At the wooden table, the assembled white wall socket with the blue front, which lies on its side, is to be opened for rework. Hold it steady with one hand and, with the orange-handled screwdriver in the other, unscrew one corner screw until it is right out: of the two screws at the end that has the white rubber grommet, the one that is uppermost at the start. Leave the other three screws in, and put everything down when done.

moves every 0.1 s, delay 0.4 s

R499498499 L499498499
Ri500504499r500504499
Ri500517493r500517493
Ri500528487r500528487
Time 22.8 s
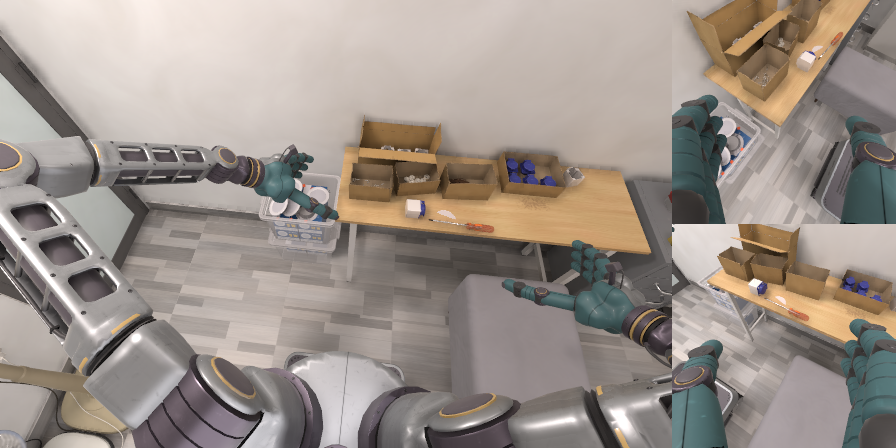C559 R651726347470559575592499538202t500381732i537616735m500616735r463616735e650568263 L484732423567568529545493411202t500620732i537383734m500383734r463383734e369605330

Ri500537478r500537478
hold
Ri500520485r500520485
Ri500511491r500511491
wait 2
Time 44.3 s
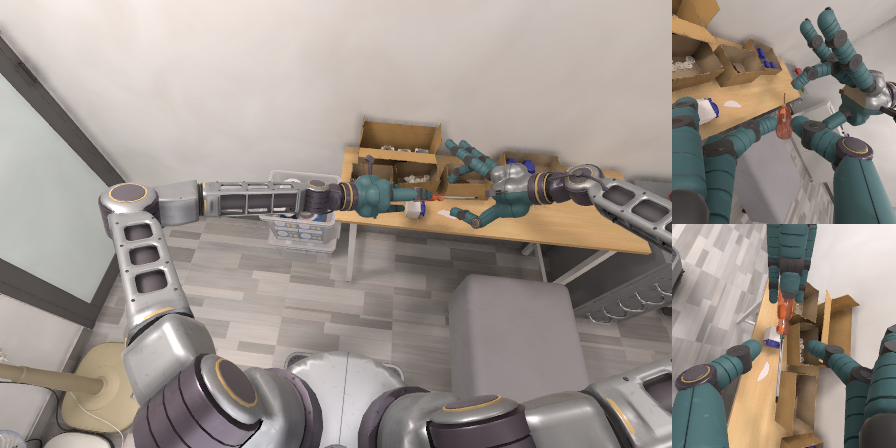C559 R599722410440569540487442580075t500447732i537659711m500551735r463658712e667615274 L567723409592531523538422451019t500525731i537358724m500478734r463376732e390659350

R493507504516477490500r500507494 L451471490500501502500
R493505504513481491500 L460475497498502506500e485442487
R494505503511484492500 L467479503497502509500e499430495
R495505503510486493500r500503497 L474484506497502511500e512425501
R495503503509488494500 L484488510497501514500e528423509
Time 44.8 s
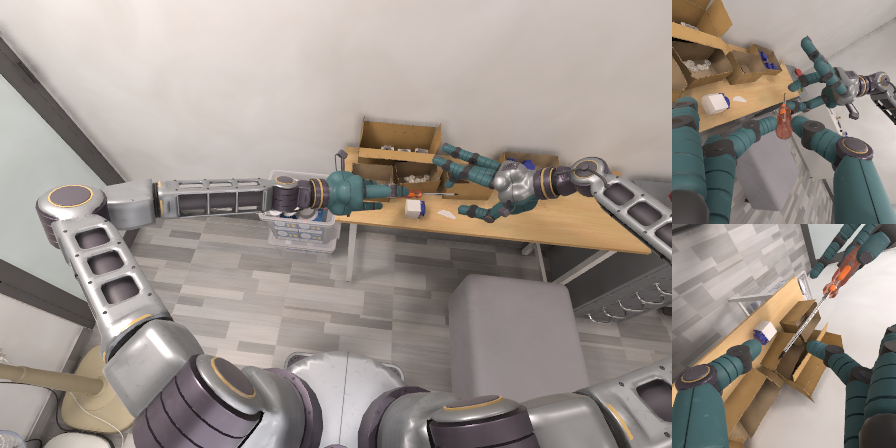C559 R600725411435569532444428541075t500447732i537659711m500551735r463658712e669633275 L545711404592532524540422452019t500525731i537358724m500478734r463376732e373646339

R495502502508489495500 L493493513496501516500
R497502502508489495500 L498494515496501516500
R498503501508489495500 L498494517496500517500e558430512
R496503501508489495500 L498493516497500517500e561437509
R496503501507490495500 L497494515497500517500e563443507
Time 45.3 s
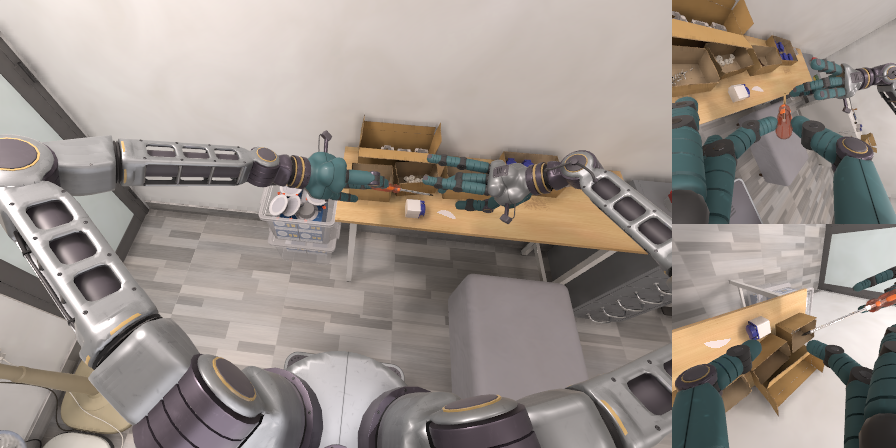C559 R597728413436572527427432507075t500447732i537659711m500551735r463664707e667640280 L531704407584550521554429455019t500525731i537358724m500478734r463376732e373610335

R496502502507490495500 L497494515497500517500e562452505
R496503502507489495500 L498494516497500517500e561461505
R495505503508489495500 L498494516497500518500e560469505
R496508505509488494500e494504513 L498494518497500519500e560476506
R496510505509486494500 L498495520497499521500e560486509
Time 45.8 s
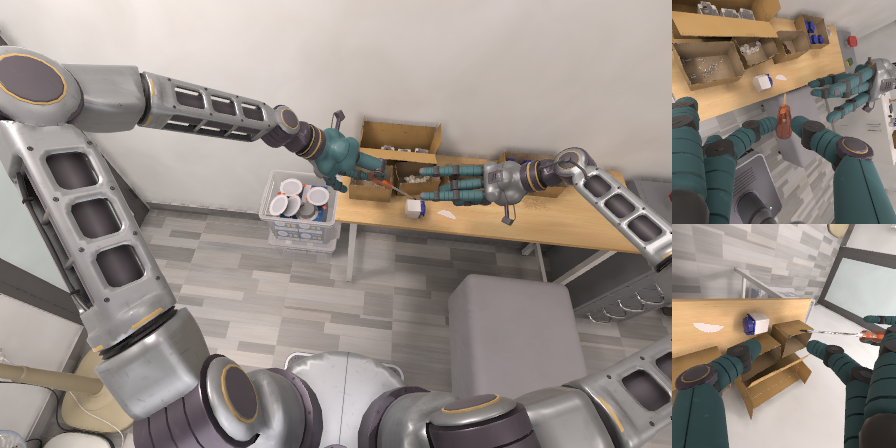C559 R596730414437574524422440481075t500447732i537659711m500551735r463664706e666644283 L529703415567572516571442460019t500525731i537358724m500478734r463376732e399577341

R496511507510485493500 L498494521497499522500e557496513
R495518510513482492500 L498495524496500524500e561506518
R494524513516478490500 L498495527496500526500e571514522
R494529516517476489500 L499496525496500525500e574518519
R494530517517475488500 L499497520498500521500e566519514
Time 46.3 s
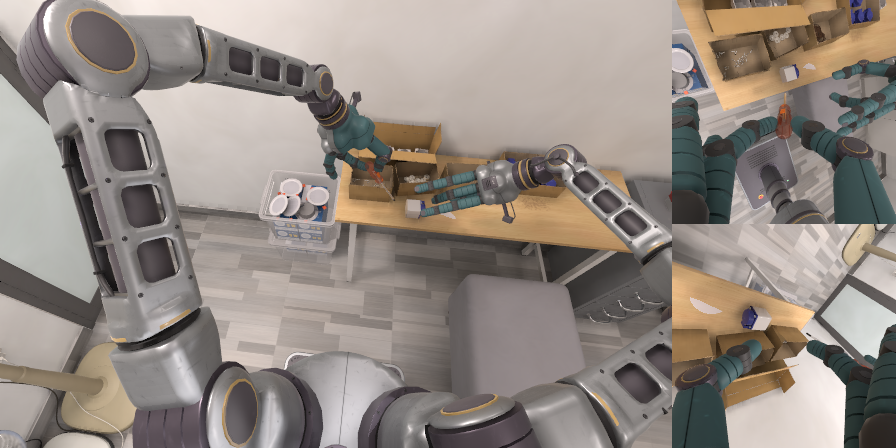C559 R594735416439576521425453453075t500447732i537659711m500551735r463665706e663646288 L527701424541591509586464464019t500525731i537358724m500478734r463376732e427564344

R493529516517475488500 L499497512500500514500
R493528515518476488500
R494525513517478489500 L497497499
R495523511515481490500
R496519510512485492500 L499498499
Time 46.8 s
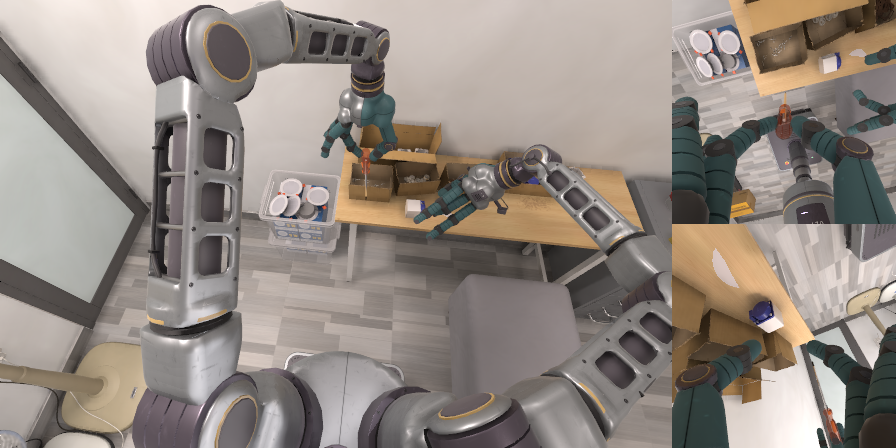C559 R591751424444581519451486414075t500447732i537659711m500551735r463665706e656657297 L525700436503600499594497466019t500525731i537357724m500478734r463376732e457570352

R497516508510488494500
R499508505506493496500
R498501501
R498498499501501499500
hold
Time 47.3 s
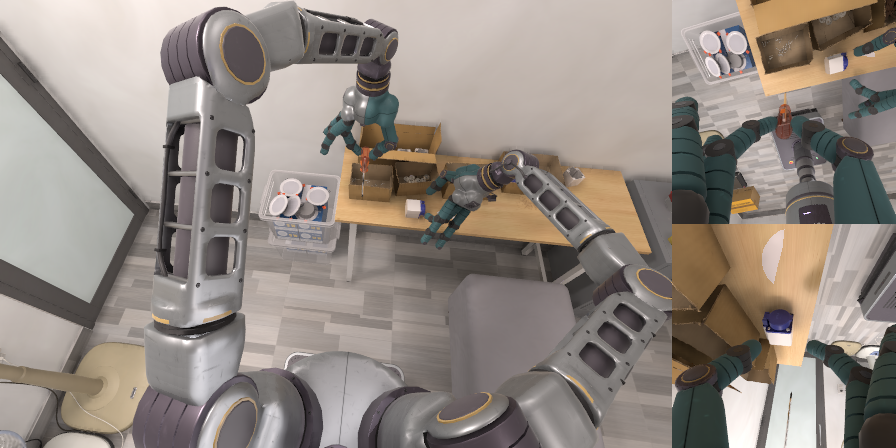C559 R589765431450584521488517402075t500447732i537659711m500551735r463665706e651665305 L525700436500600500594500466019t500525731i537357724m500478734r463376732e463570352

hold
L499498499
hold
R499497499
R500497499
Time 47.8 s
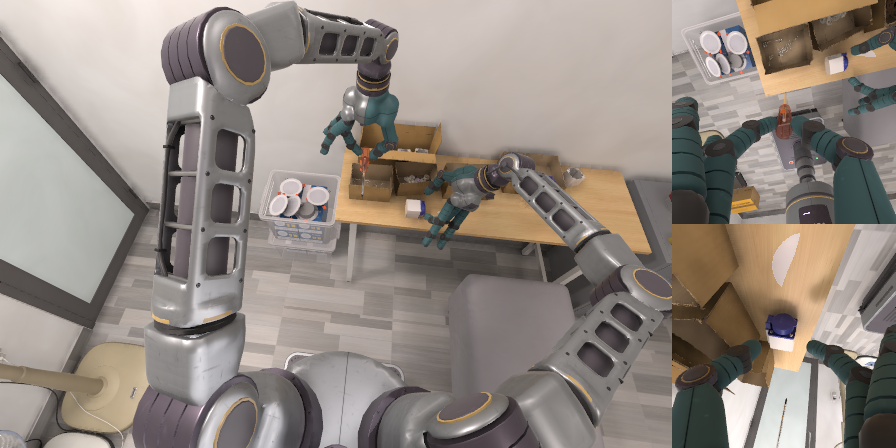C559 R589767432452585522492521403075t500447732i537659711m500551735r463665706e650666305 L525700436500600501594500466019t500525731i537357724m500478734r463376732e463570352

R500497499
hold
hold
R494505503
R489513507
R485519509
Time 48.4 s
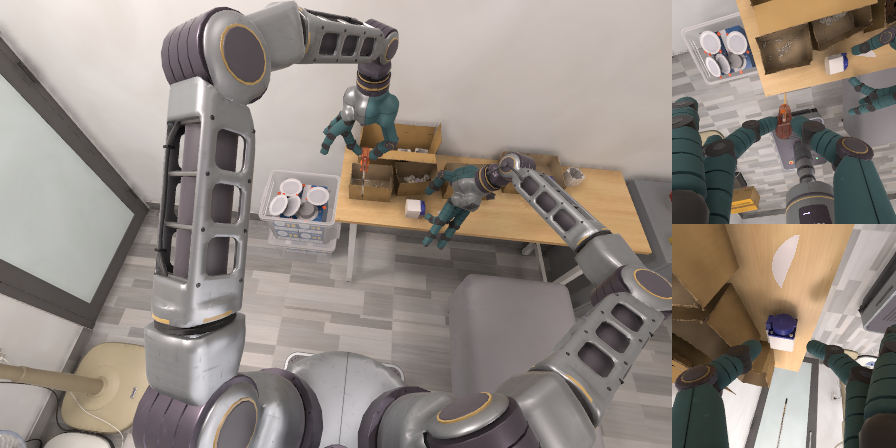C559 R590766432452585522492521403075t500447732i537659711m500551735r463665706e650666305 L525700436500600501594500466019t500525731i537357724m500478734r463376732e463570352

R486519508500501499500
R486518504
R487517501
R490514500
R492510499
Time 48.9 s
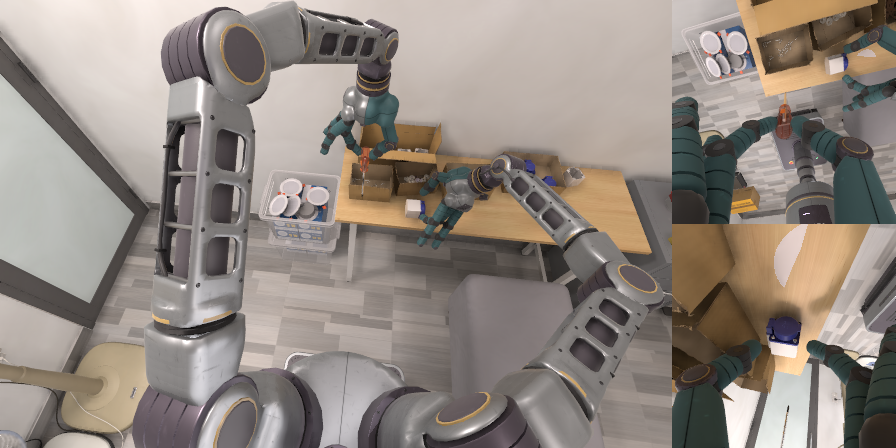C559 R586773435451585522492520402075t500447732i537659711m500551735r463665706e646669309 L525700436500600501594500466019t500525731i537357724m500478734r463376732e463570352

R495504499
hold
hold
Rt500503495i500505495m500497496
Rt500508486m500491485
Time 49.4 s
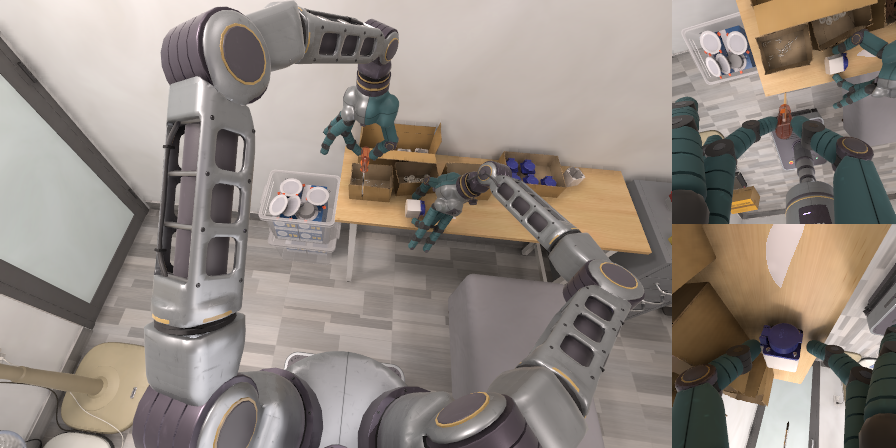C559 R580782436452585522491520402075t500447732i537659711m500550735r463665706e642674312 L525700436500600501594500466019t500525731i537357724m500478734r463376732e463570352

R499499500t500512479m500488477
Rt500511487i500505495m500498499r500499501
Rt500508501i500502498m500491505r500493506
R499497499t500509508i500498502m500481505r500490508
Rt500509506i500493505m500471494r500490508
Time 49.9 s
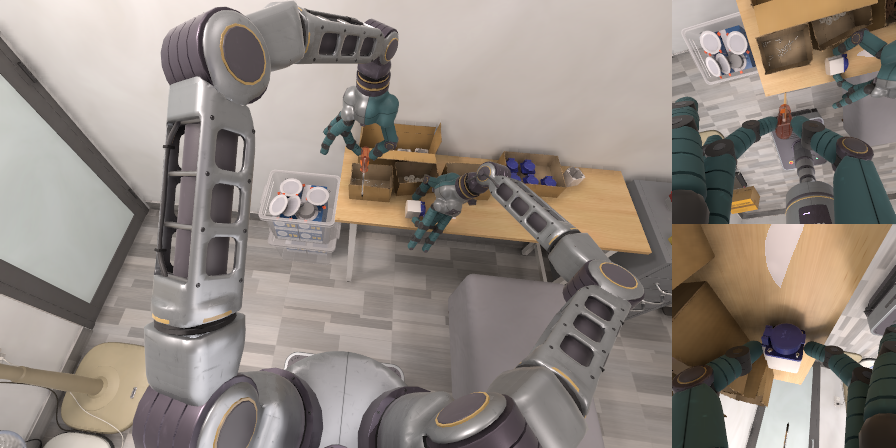C559 R580782436452585522491521403062t500453725i537658712m500543726r463665706e642674312 L525700436500600501594500466019t500525731i537357724m500478734r463376732e463570352

Rt500512501i500491506r500490508
Rt500516493i500491506m500475488r500490507
Rt500518492i500497502m500478489r500489507
Rt500519491i500502499r500489507
R499496498t500517493i500504497r500489507 L499498498500501500500
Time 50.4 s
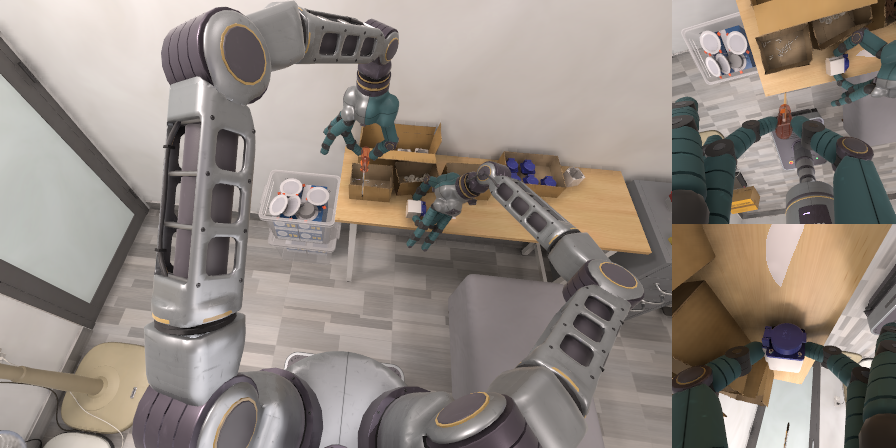C559 R580782437452585522491520403058t500454725i537651718m500540728r463655714e642674312 L525700436500600501594500466019t500525731i537357724m500478734r463376732e463570352

R498487495501499497500t500515495m500476491r500489506 L499498499500509500500
R497477491502498494500i500502498m500475491r500489506e509483497 L498498499500519500500
R495468488503496490500r500489505e512471497 L498497498500525500500
R494465486504494486500i500506496r500491504 L499497498500528500500
R494471488504492482500 L499498499499530500500
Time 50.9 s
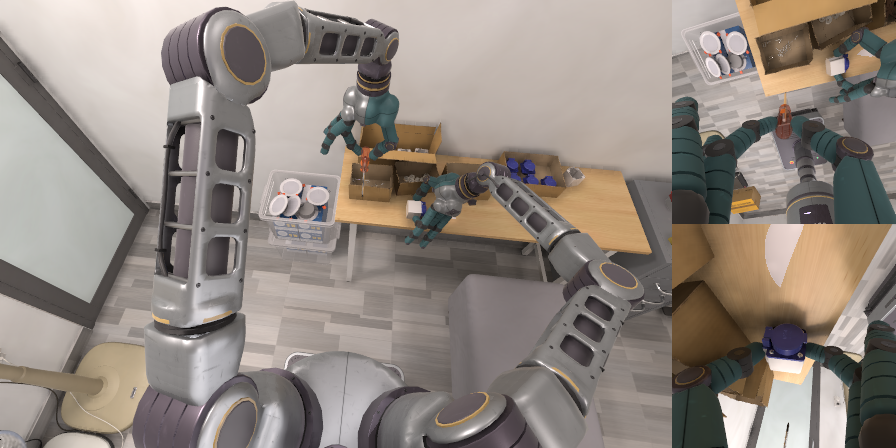C559 R580781436452585522491521403058t500456723i537639726m500542726r463639725e642674312 L525700436500600500593500464019t500525731i537357724m500478734r463376732e463570352

R493482490505491479500 L498499499499532499500
R493491494505490477500e486465526 L499499499499535499500
R493495495505490476500e481473528 L498498500500537500500
R493497496505490476500e476478531 L499497499500539500500
R493498496505490476500e474484530 L499498499500540500500
